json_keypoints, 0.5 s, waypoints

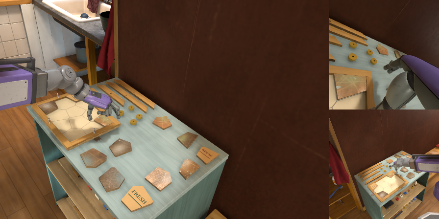R 586 235 81, 9 -2 -100, 94 -33 9, 93, tips 15 -8 122, 24 101 120, 6 103 123, -9 31 78, -18 32 70. Base. Camera 339 -550 719, 46 67 -58, 86 -50 10
{"arm": {"points": [575.9, 237.7, 201.0, 533.3, 253.8, 76.4, 639.6, 216.7, 86.5], "thumb": [15.4, -7.7, 122.3], "index": [23.9, 101.0, 120.0], "middle": [6.3, 102.7, 123.3], "ring": [-8.7, 31.2, 78.2], "little": [-18.3, 32.0, 70.0]}, "base": [0.0, 0.0, 0.000]}

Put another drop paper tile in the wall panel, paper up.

{"arm": {"points": [533.1, 150.3, 199.1, 511.8, 198.9, 77.5, 557.8, 95.6, 80.8], "thumb": [15.5, -6.9, 122.2], "index": [23.9, 100.9, 119.9], "middle": [6.4, 102.3, 123.1], "ring": [-8.8, 31.0, 77.7], "little": [-18.1, 32.5, 70.1]}}
